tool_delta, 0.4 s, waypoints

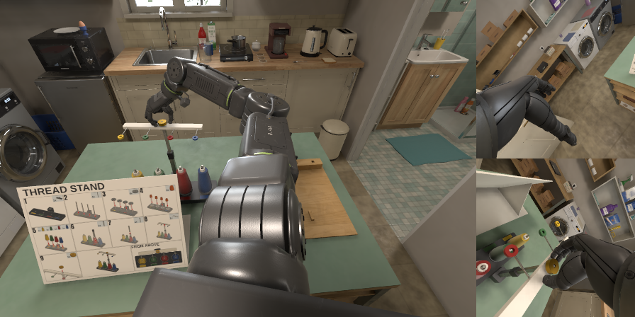R -253 415 642, -5 97 24, -98 0 -20, 34, tips 13 16 105, 20 62 106, 5 63 105, -8 33 54, -19 33 49. L -416 145 -172, 0 100 0, 99 0 -17, 81, tips 13 10 103, 18 -89 104, 3 -90 105, -11 -90 102, -24 -88 86. Base. Head -80 42. Camera 726, 0 67 74, 100 0 0

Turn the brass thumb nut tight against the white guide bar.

R499500499485488450501t500500500i500500500m500499500r500501501l501499502 L500500500 B500500500
